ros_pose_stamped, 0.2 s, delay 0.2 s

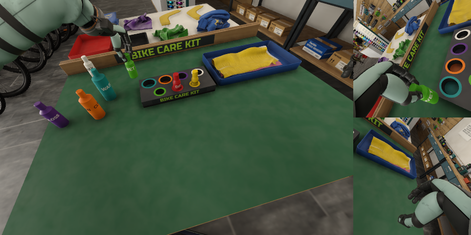R 556 -255 161, 0 0 -100, 99 -12 0, 36, tips 13 15 105, 18 64 106, 3 64 105. L 654 291 138, 1 -1 -100, -100 8 -1, 11, tips 13 -27 104, 18 -51 105, 3 -51 105. Base. Camera 274 21 356, 58 20 -79, 21 -97 -9
right_pose: {position: {x: 0.5558, y: -0.2550, z: 0.1613}, orientation: {x: -0.749, y: -0.663, z: 0.001, w: 0.003}}
right_gripper: {position: 0.0364}
right_thumb: {thumb_x: 0.0125, thumb_y: 0.0149, thumb_z: 0.1047}
right_index: {index_x: 0.0176, index_y: 0.0638, index_z: 0.1056}
right_middle: {middle_x: 0.0033, middle_y: 0.0640, middle_z: 0.1051}
left_pose: {position: {x: 0.6538, y: 0.2912, z: 0.1377}, orientation: {x: 0.680, y: -0.733, z: 0.008, w: 0.001}}
left_gripper: {position: 0.0110}
left_thumb: {thumb_x: 0.0125, thumb_y: -0.0272, thumb_z: 0.1044}
left_index: {index_x: 0.0185, index_y: -0.0511, index_z: 0.1055}
left_middle: {middle_x: 0.0034, middle_y: -0.0505, middle_z: 0.1051}
base: {forward: 0.0000, left: 0.0000, turn_left: 0.000}

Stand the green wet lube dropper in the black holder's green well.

right_pose: {position: {x: 0.5559, y: -0.2550, z: 0.1614}, orientation: {x: -0.749, y: -0.663, z: 0.000, w: 0.003}}
right_gripper: {position: 0.0367}
right_thumb: {thumb_x: 0.0126, thumb_y: 0.0146, thumb_z: 0.1047}
right_index: {index_x: 0.0176, index_y: 0.0632, index_z: 0.1055}
right_middle: {middle_x: 0.0033, middle_y: 0.0631, middle_z: 0.1050}
left_pose: {position: {x: 0.6280, y: 0.2242, z: 0.1380}, orientation: {x: 0.675, y: -0.738, z: 0.011, w: 0.007}}
left_gripper: {position: 0.0000}
left_thumb: {thumb_x: 0.0155, thumb_y: -0.0422, thumb_z: 0.0994}
left_index: {index_x: 0.0174, index_y: -0.0406, index_z: 0.1016}
left_middle: {middle_x: 0.0038, middle_y: -0.0454, middle_z: 0.1030}
